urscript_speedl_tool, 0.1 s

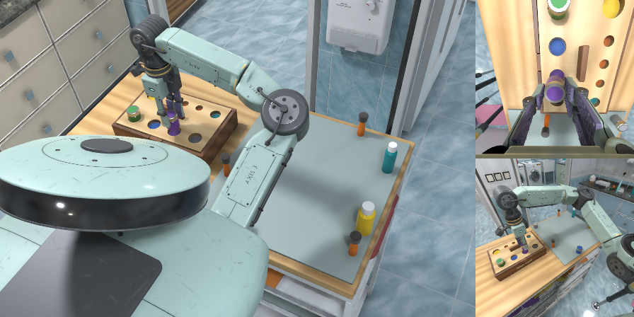R -241 863 911, 0 100 -1, 47 1 88, 35. Base. Camera 997, -6 75 66, 100 8 0

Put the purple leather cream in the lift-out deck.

speedl(in_tool([0.005, 0.013, 0.000, 0.00, 0.00, 0.00]), a=5)
rq_move(255)
set_base([0.000, 0.000, 0.00])
